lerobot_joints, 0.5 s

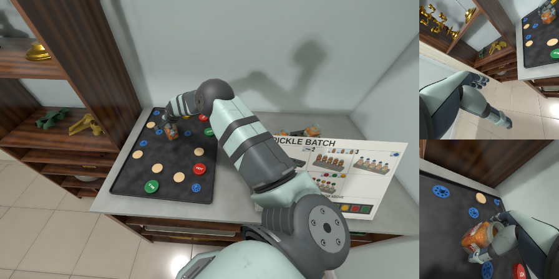R joints 111 10 10 65 11 -9 -8, 687 -251 64, 0 0 -100, 99 -12 0, 73, tips 13 -3 105, 18 82 105, 3 82 105, -11 82 102. L joints 170 54 55 137 73 -17 -11, 380 229 321, 0 0 -100, -100 0 0, 81, tips 13 10 103, 18 -89 104, 3 -89 105, -11 -90 102. Torso joints 708. Base. Head -39 49. Camera 115 -48 639, 51 -41 -75, -63 -78 0
{"right_j1.pos": 111.3, "right_j2.pos": 9.6, "right_j3.pos": 9.9, "right_j4.pos": 64.8, "right_j5.pos": 10.9, "right_j6.pos": -8.7, "right_j7.pos": -8.3, "right_grip.pos": 90, "right_thumb_x.pos": 12.6, "right_thumb_y.pos": -3.5, "right_thumb_z.pos": 104.6, "right_index_x.pos": 17.6, "right_index_y.pos": 81.7, "right_index_z.pos": 105.5, "right_middle_x.pos": 2.9, "right_middle_y.pos": 81.9, "right_middle_z.pos": 105.5, "right_ring_x.pos": -10.7, "right_ring_y.pos": 81.9, "right_ring_z.pos": 102.3, "left_j1.pos": 170.1, "left_j2.pos": 53.7, "left_j3.pos": 55.4, "left_j4.pos": 137.5, "left_j5.pos": 73.3, "left_j6.pos": -17.4, "left_j7.pos": -11.3, "left_grip.pos": 100, "left_thumb_x.pos": 12.6, "left_thumb_y.pos": 10.3, "left_thumb_z.pos": 103.3, "left_index_x.pos": 17.7, "left_index_y.pos": -89.0, "left_index_z.pos": 104.3, "left_middle_x.pos": 3.4, "left_middle_y.pos": -89.5, "left_middle_z.pos": 105.3, "left_ring_x.pos": -10.6, "left_ring_y.pos": -90.1, "left_ring_z.pos": 102.1, "t1.pos": 708.3, "forward.pos": 0.0, "left.pos": 0.0, "turn_left.pos": 0.0, "pan.pos": -38.7, "tilt.pos": 48.6}

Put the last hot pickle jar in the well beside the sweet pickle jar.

{"right_j1.pos": 111.4, "right_j2.pos": 9.6, "right_j3.pos": 9.9, "right_j4.pos": 65.0, "right_j5.pos": 10.9, "right_j6.pos": -8.6, "right_j7.pos": -8.3, "right_grip.pos": 75, "right_thumb_x.pos": 12.8, "right_thumb_y.pos": 3.2, "right_thumb_z.pos": 104.7, "right_index_x.pos": 17.6, "right_index_y.pos": 74.9, "right_index_z.pos": 105.5, "right_middle_x.pos": 2.9, "right_middle_y.pos": 74.4, "right_middle_z.pos": 105.5, "right_ring_x.pos": -10.6, "right_ring_y.pos": 74.6, "right_ring_z.pos": 102.3, "left_j1.pos": 170.1, "left_j2.pos": 53.7, "left_j3.pos": 55.4, "left_j4.pos": 137.5, "left_j5.pos": 73.3, "left_j6.pos": -17.4, "left_j7.pos": -11.3, "left_grip.pos": 100, "left_thumb_x.pos": 12.6, "left_thumb_y.pos": 10.3, "left_thumb_z.pos": 103.3, "left_index_x.pos": 17.7, "left_index_y.pos": -89.0, "left_index_z.pos": 104.3, "left_middle_x.pos": 3.4, "left_middle_y.pos": -89.5, "left_middle_z.pos": 105.3, "left_ring_x.pos": -10.6, "left_ring_y.pos": -90.1, "left_ring_z.pos": 102.1, "t1.pos": 708.3, "forward.pos": -0.1, "left.pos": -0.2, "turn_left.pos": 0.0, "pan.pos": -38.6, "tilt.pos": 48.6}
